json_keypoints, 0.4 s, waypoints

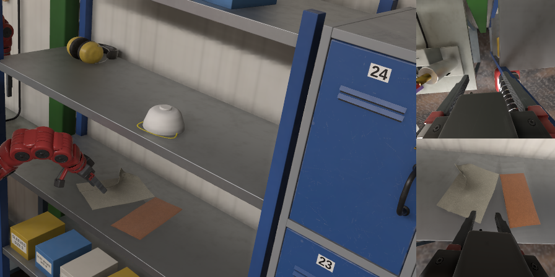R 601 -233 99, 62 -2 -79, -4 -100 0, 45. L 622 356 236, 0 0 -100, 0 -100 0, 80. Camera -446 -1409 1057, 73 53 -43, 63 -76 13
{"right": {"points": [526.7, -230.3, 193.1, 602.1, -200.8, 98.7, 599.6, -265.6, 98.8]}, "left": {"points": [622.3, 356.3, 355.7, 622.1, 306.1, 235.7, 622.0, 406.1, 235.6]}}

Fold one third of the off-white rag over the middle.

{"right": {"points": [667.9, -176.1, 166.9, 735.3, -122.6, 77.2, 753.8, -184.8, 77.4]}, "left": {"points": [622.6, 356.2, 356.3, 622.4, 306.0, 236.4, 622.4, 406.0, 236.2]}}
